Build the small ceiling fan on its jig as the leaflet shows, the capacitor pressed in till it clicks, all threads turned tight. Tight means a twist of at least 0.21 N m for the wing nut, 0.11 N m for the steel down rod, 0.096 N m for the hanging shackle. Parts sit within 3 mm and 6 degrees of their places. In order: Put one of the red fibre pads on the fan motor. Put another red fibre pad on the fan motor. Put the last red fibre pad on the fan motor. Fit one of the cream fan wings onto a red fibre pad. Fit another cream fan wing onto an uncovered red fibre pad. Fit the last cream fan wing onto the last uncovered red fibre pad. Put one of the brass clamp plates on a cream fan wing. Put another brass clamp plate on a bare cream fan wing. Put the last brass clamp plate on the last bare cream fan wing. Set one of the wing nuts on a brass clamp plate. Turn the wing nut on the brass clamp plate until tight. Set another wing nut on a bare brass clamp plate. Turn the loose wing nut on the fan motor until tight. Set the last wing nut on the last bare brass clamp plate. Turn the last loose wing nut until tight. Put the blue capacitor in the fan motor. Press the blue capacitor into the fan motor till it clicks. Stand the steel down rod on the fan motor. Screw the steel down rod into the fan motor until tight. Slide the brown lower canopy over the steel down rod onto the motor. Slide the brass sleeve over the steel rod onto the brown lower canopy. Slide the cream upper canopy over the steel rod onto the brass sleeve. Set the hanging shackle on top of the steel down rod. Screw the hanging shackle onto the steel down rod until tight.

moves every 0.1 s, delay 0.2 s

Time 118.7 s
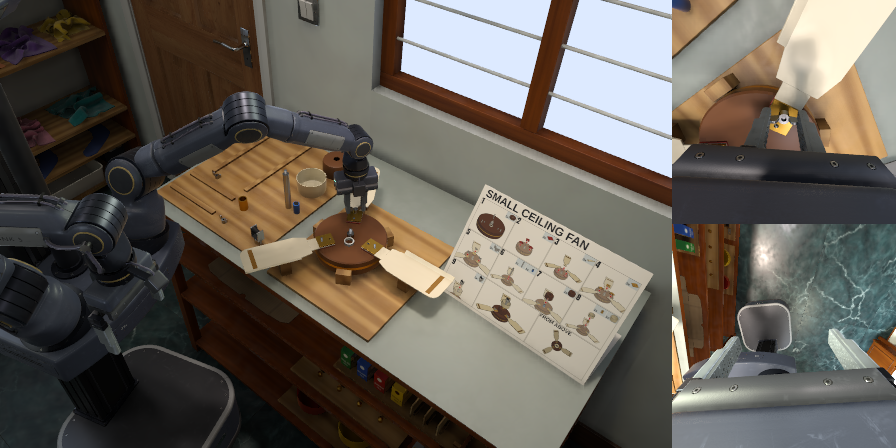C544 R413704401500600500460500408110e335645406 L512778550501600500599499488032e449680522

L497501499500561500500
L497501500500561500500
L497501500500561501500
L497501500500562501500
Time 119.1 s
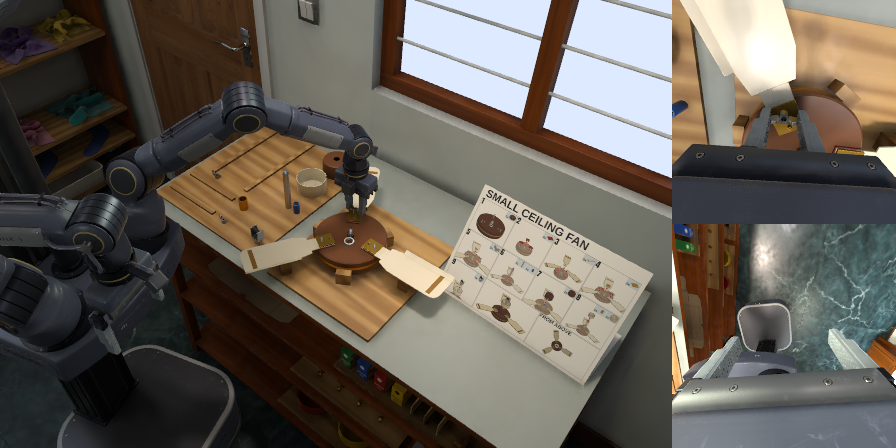C544 R413704401500600500460500408110e334645406 L512778550501600500565499424032e448678529

L497501500501560500500
L497501500501559500500e499500512
L496501501501560501500
L496501501501560501500
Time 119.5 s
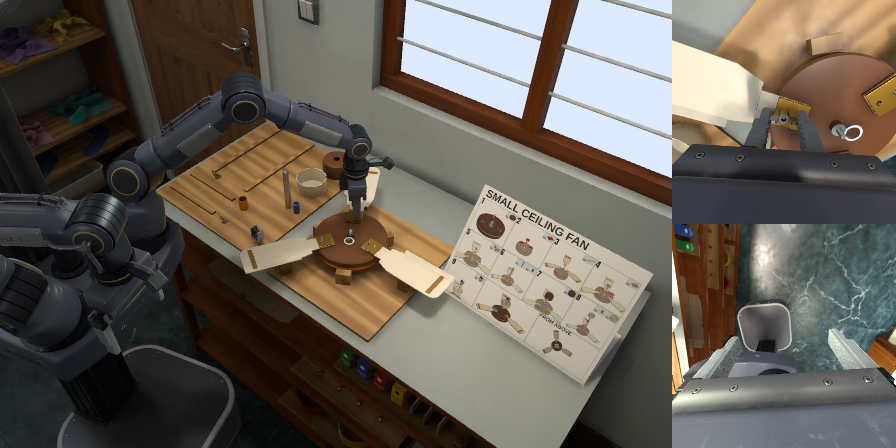C544 R413704401500600500460500408110e334645406 L512778549501600499473500404032e446677536

L497501501501560500500
L497501501501556500510
L497501502501537500500
L497501502501517500500
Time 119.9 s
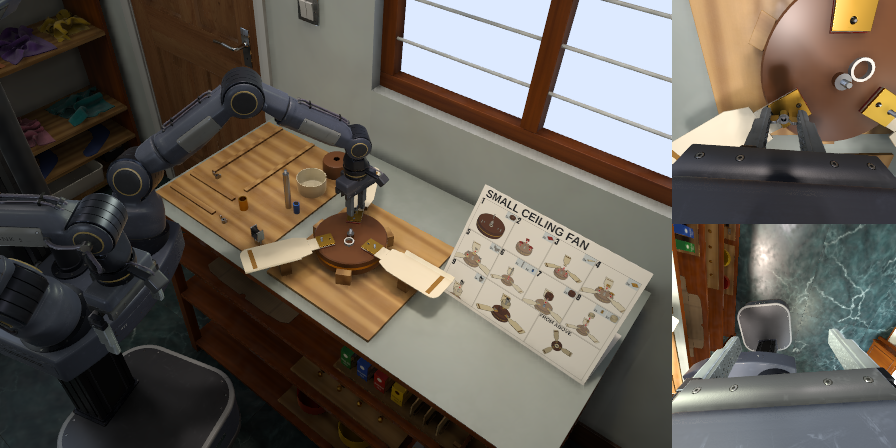C544 R413704401500600500460500408110e334645406 L512778549501600499415500447032e446677542

hold
hold
hold
hold
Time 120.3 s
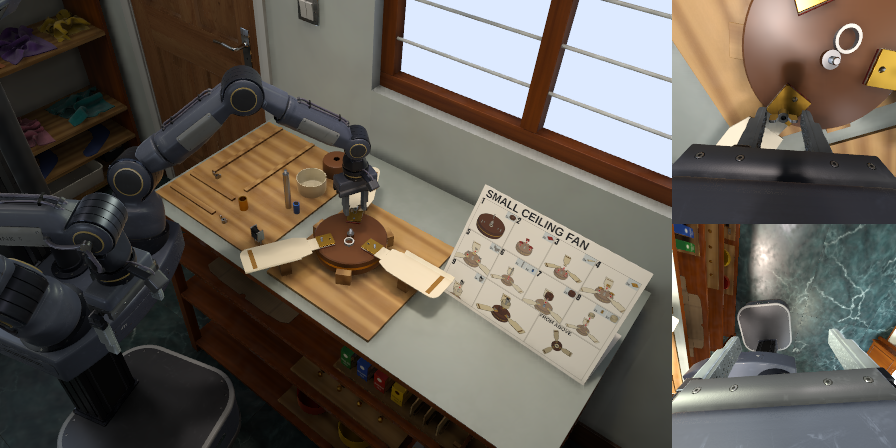C544 R413704401500600500460500408110e334645406 L512778550500600500408500460042e445677543

L499499500500475500500
L499499500500450500500
L499499499500438500500
L499499499500439500500e504501481
L499499500500437500500
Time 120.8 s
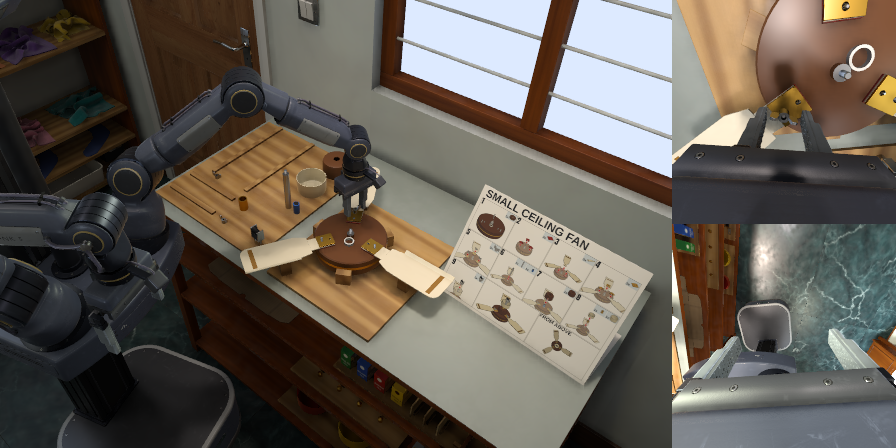C544 R413704401500600500460500408110e334645406 L512778550500600500435500424042e446677539

L499499500500439500500
L499499500500438500500
L499499500500437500500
L499499500500438499500
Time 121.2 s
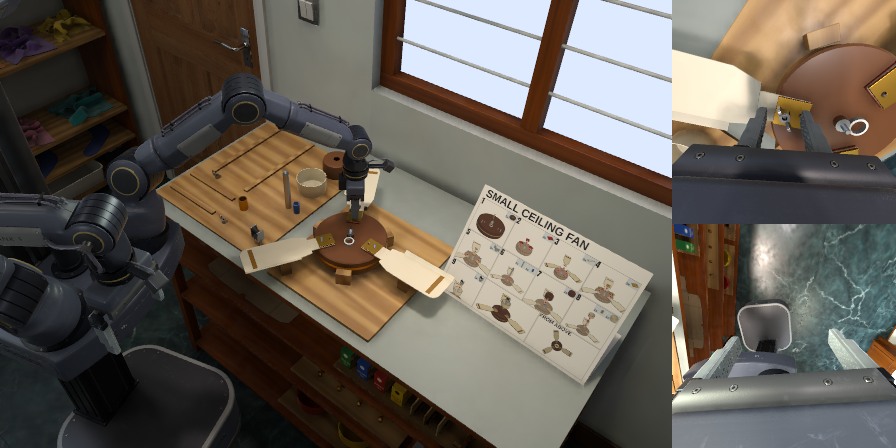C544 R413704401500600500460500408110e334645406 L512778550500600500530500405042e447678532

L499499500500439499500
L499499500499439500500e504507482
L499500500499437500500
L499499500500438500500
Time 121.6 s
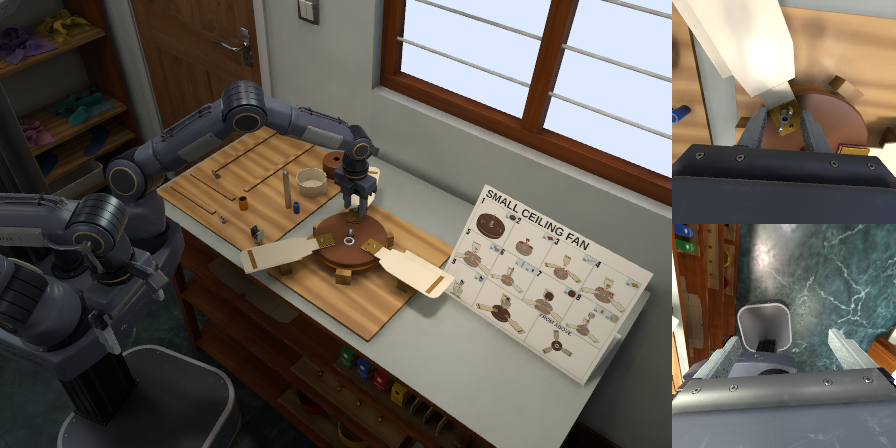C544 R413704401500600500460500408110e334645406 L512778550501600500593499464042e449680525

L499499500500441500460
L499499500500462500460
L499499500500486500460
L498499500500498500467
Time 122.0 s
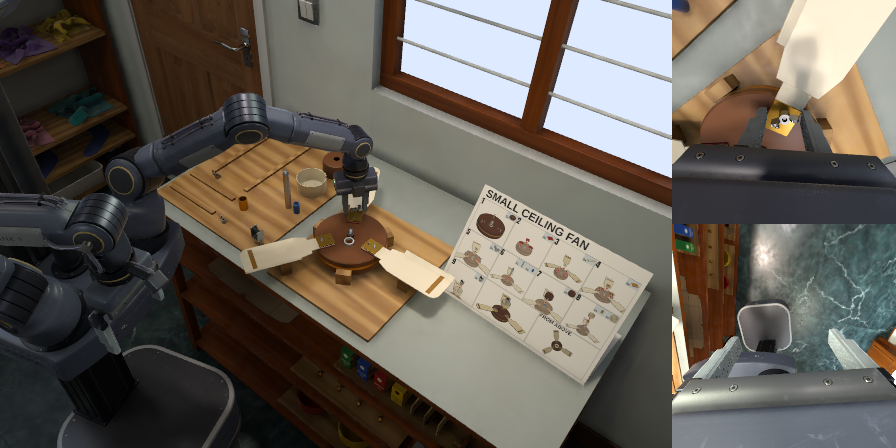C544 R413704401500600500460500408110e334645406 L512778550501600500594500535040e450682519

L498499500500505500500
L498499500500525500500
L498499500500547500500
L498499500500560500500
